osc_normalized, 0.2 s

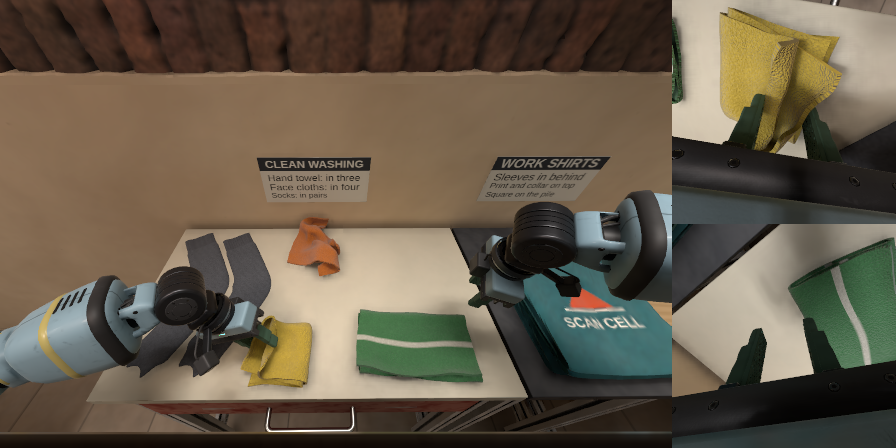R 423 -288 945, 18 0 -98, -93 33 -16, 40. L 355 154 857, -1 -45 -89, 3 89 -45, 40. Base. Head 0 44. Camera 139 0 1410, 72 0 -69, 0 -100 0

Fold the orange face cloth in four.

[0.000, 0.000, 0.000, 0.000, 0.000, 0.000, 0.27, -0.001, 0.001, 0.013, 0.015, -0.001, 0.000, 0.27, 0.000, 0.000, 0.000, 0.000, 0.000]
